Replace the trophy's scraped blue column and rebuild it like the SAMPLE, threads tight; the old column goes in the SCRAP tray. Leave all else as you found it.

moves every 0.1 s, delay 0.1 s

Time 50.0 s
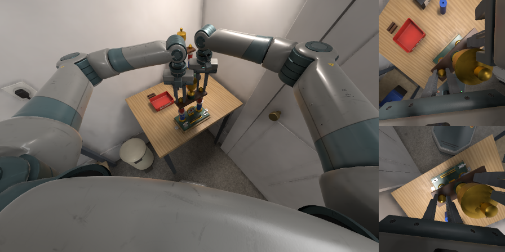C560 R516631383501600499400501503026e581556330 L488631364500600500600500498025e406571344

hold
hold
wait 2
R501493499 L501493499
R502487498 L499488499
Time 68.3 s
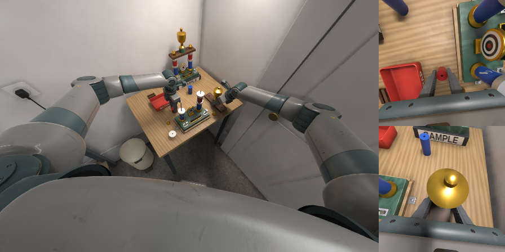C560 R546681406469585543581500558057e610594309 L473680385500600500558500419032e405589338

hold
hold
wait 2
L500485499
L500471497
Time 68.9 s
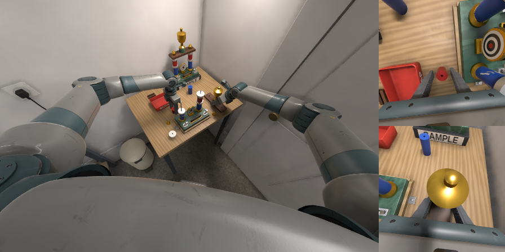C560 R546681406469585543581500558057e610594309 L473680386500600500558500419053e405589338

L499457489
L498453476500500500510
L497450464
L497450455e475478496
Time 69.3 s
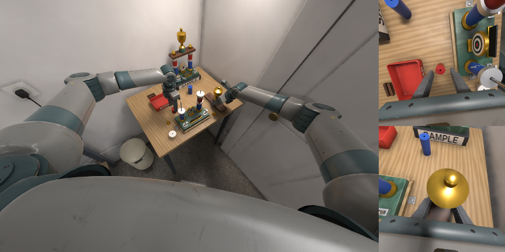C560 R546681406469585543581500558057e610594309 L472667381500600500558500419063e399583338

L497450451
L498453451
L504465458
L513478468
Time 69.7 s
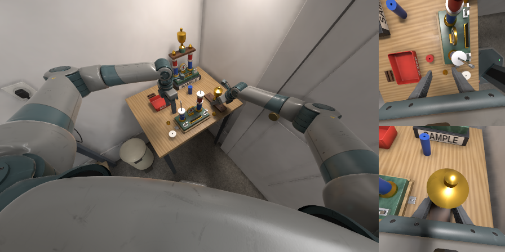C560 R546681406469585543581500558057e610594309 L472653368500600501558501419063e392577337

L528490485
L540496501
L541504510
L535511511
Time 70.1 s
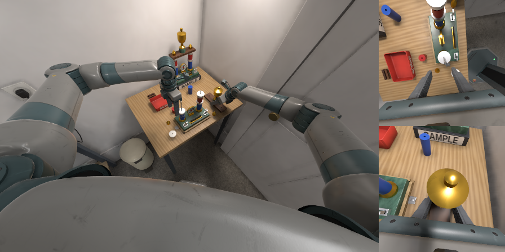C560 R546681406469585543581500558057e610594309 L479647361500600500558500419063e397577339

L521517506
L509519502
L502514499
hold
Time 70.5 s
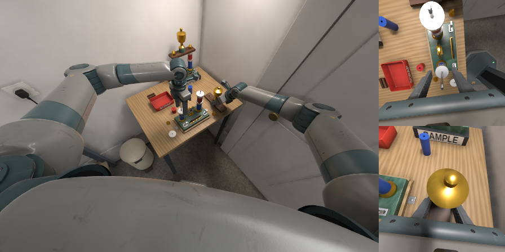C560 R546681406469585543581500558057e609594309 L488652364500600500558500419063e406580342

L500502499
hold
L500499499500500500460
L500499499500500500460
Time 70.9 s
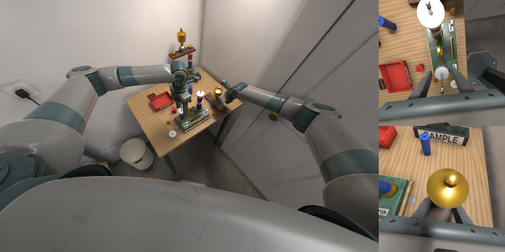C560 R546681406469585543581500558057e610594309 L488654364500600500558500419063e406581342

L500499499500500500460
hold
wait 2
L500499498501500500490
L500499498500500500490
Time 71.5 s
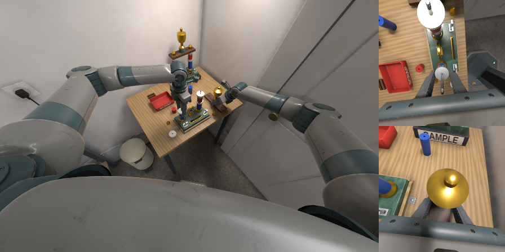C560 R546681406469585543581500558057e610594309 L488654364500600500558500419042e406581342

L500499498500500500490
hold
hold
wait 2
L499488499
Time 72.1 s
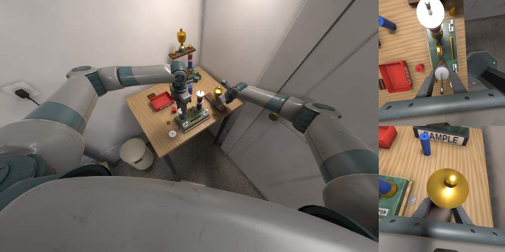C560 R546681406469585543581500558057e610594309 L488654364500600500558500419042e406581342

L499476499e499486504
L500459499e500476507
L500448499
L500441499
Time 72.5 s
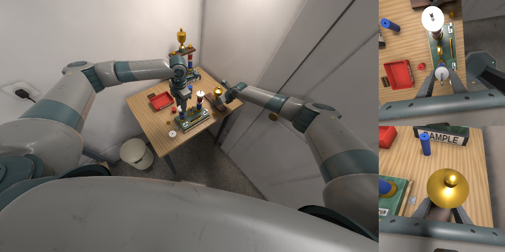C560 R546681406469585543581500558057e610594309 L488644364500600500558500419042e406575343

L499441498
L492453495
L484469492
L472492488
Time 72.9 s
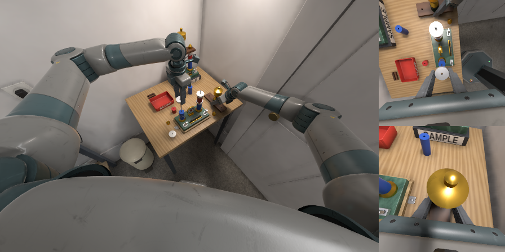C560 R546681406469585543581500558057e610594309 L487628364500600500558500419042e405567345

L465510486
L464531486
L468546487
L472555487
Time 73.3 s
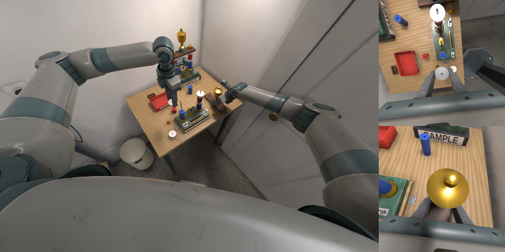C560 R546681406469585543581500558057e610594309 L476632360500600500558500419042e395568340

L474558488e478525481
L474559488
L474559489
L473559488
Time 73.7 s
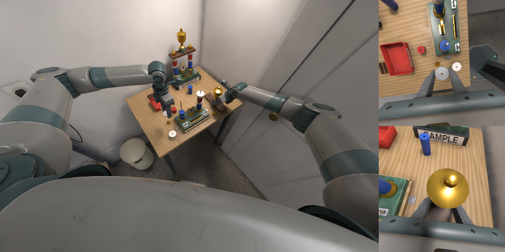C560 R546681406469585543581500558057e610594309 L467652356500600499558500419042e387577333

L474558489
L477556490
L482552492
L489542495
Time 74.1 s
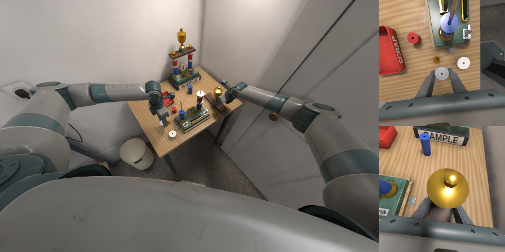C560 R546681406469585543581500558057e610594309 L459672353500600499558500419042e381585326

L495531497
L499518498
L501507499501500500521
hold
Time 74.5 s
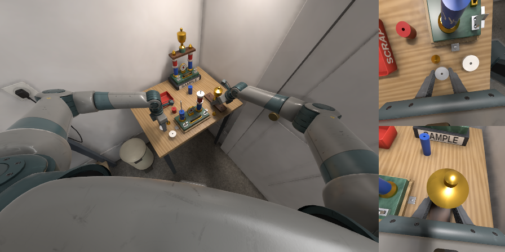C560 R546681406469585543581500558057e610594309 L456683352500600500558500419057e380591323

L500499499
hold
hold
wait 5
L500492499
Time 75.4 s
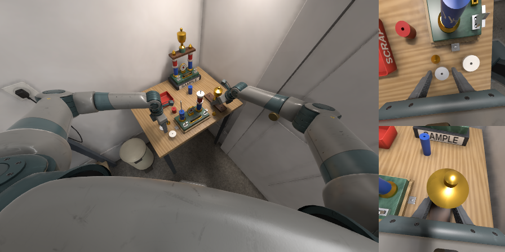C560 R546681406469585543581500558057e610594309 L456683352500600500558500419063e380591323

L502485500e501492505
L510473503e506487511
L520465506500500500490
L533459512
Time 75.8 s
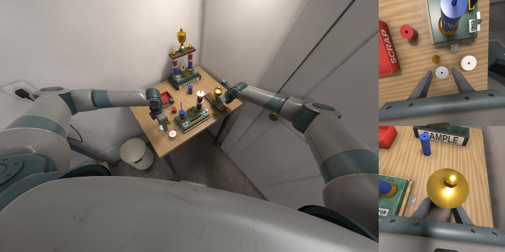C560 R546681406469585543581500558057e610594309 L458678353500600500558500419063e380589324

L542457515
L548457517
L550457518
L548458517
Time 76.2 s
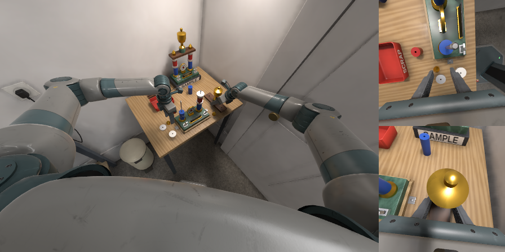C560 R546681406469585543581500558057e610594309 L472664358500600500558500419053e389585332

L544462515
L535475511
L525490508
L513507503
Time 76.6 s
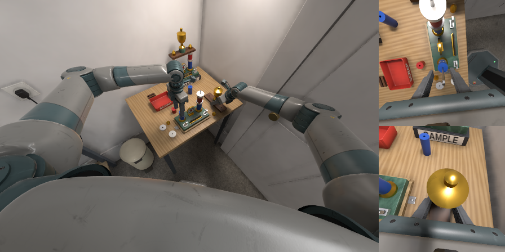C560 R546681406469585543581500558057e610594309 L485653363500600500558500419053e403581340

L505516501
L500520499
L500518499
L500512499
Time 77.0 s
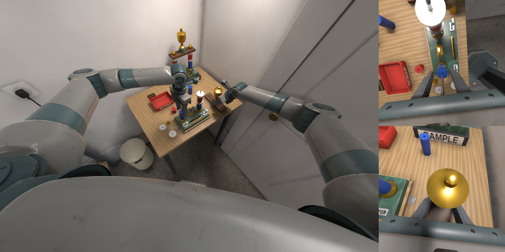C560 R546681406469585543581500558057e610594309 L488659364500600500558500419053e406584341

hold
hold
hold
L500499499500500500460
L500499499500500500460
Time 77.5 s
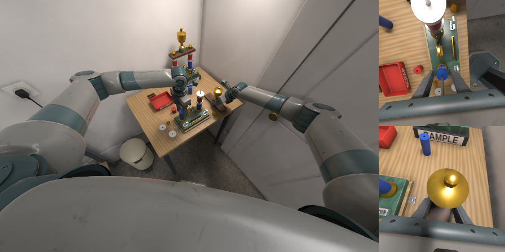C560 R546681406469585543581500558057e610594309 L488660364500600500558500419053e407585340

L500498499500500500460
L499498499500500500490e502496502
L499498499500500500490
L500499499500500500490
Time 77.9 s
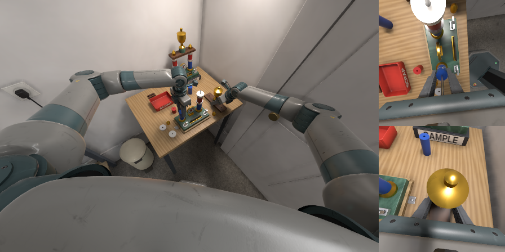C560 R546681406469585543581500558057e610594309 L488660364500600500558500419032e407585341

hold
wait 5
L499486499
L500472499
L500452499
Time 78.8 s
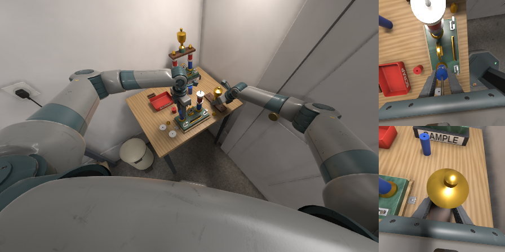C560 R546681406469585543581500558057e610594309 L488660364500600500558500419032e407584341

L500439499
L500430499
L500427499
L499428499e502460509
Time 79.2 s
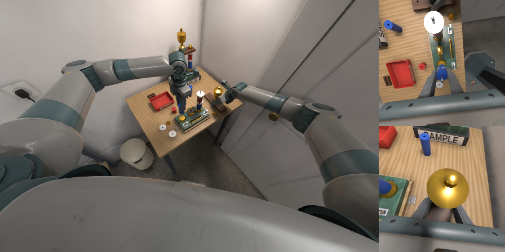C560 R546681406469585543581500558057e610594309 L488642364500600500558500419032e406575343

L499433500
L494448505
L488465512
L476483525
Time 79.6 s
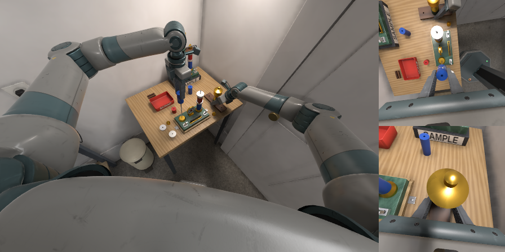C560 R546681406469585543581500558057e610594309 L488619365500600499558499418032e405563346

L467498535
L462513540
L462526539
L466537536
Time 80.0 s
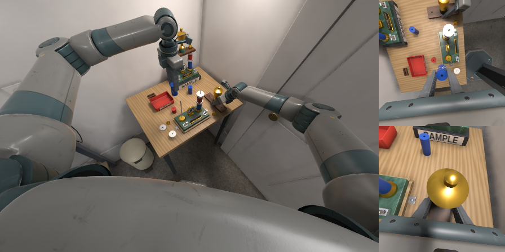C560 R546681406469585543581500558057e610594309 L478617375500600499558499419032e400561344

L468544533
L470547532
L470548531
L470548531e499518496
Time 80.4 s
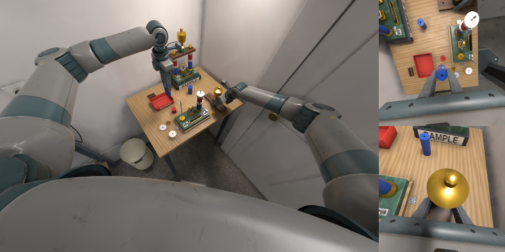C560 R546681406469585543581500558057e610594309 L467631387500600499558499419032e396567341

L470548531
L471547530
L473544529
L478537524
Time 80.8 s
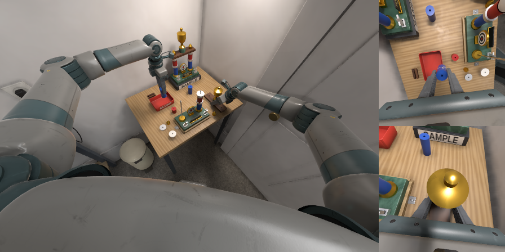C560 R546681406469585543581500558057e610594309 L457647398500600499558499419032e396572339

L483528518
L491516510
hold
hold
